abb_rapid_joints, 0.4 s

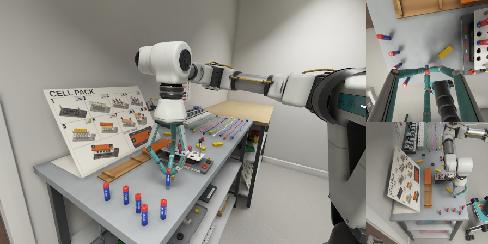R joints 102 24 -86 103 -85 95 37, 455 26 70, 1 0 -100, -73 -68 -1, 9, tips 0 -10 199, 10 6 199, -10 6 199. Torso joints 259. Base. Camera 278 393 325, 35 -90 -27, -93 -37 5
MoveAbsJ [101.8,23.9,-85.9,103.2,-84.8,94.6,36.8], vmax, fine, tool0;
g_MoveTo 8.7;
Set_thumb [0.0,-9.5,198.5];
Set_index [9.8,6.1,199.1];
Set_middle [-9.6,5.8,198.7];
Set_torso [258.6];
Set_base [0.0,0.0,0.0];

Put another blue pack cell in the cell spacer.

MoveAbsJ [104.1,41.1,-84.2,112.5,-81.3,97.5,29.4], vmax, fine, tool0;
g_MoveTo 0.0;
Set_thumb [0.0,2.6,194.4];
Set_index [-6.0,-3.7,192.3];
Set_middle [5.8,-3.3,192.0];
Set_torso [257.6];
Set_base [0.0,0.2,0.0];
